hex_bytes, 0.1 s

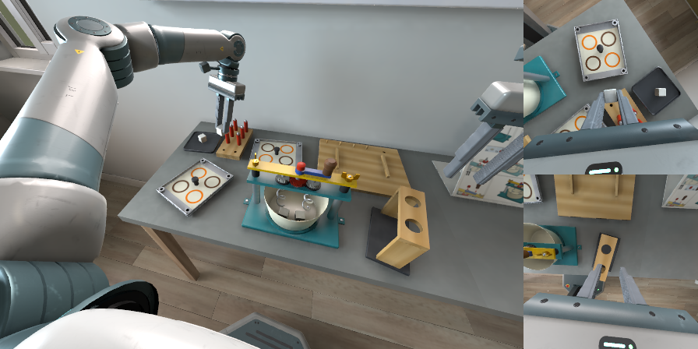R 416 281 272, 0 100 0, 94 0 -34, 42. L -148 396 625, -21 96 -20, -77 -4 63, 29. Base. Head 20 46. Camera 563, 0 72 69, 100 0 0

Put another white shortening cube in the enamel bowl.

800800800800800800ABE80F6DD7AC81A80F774C88800800800800800
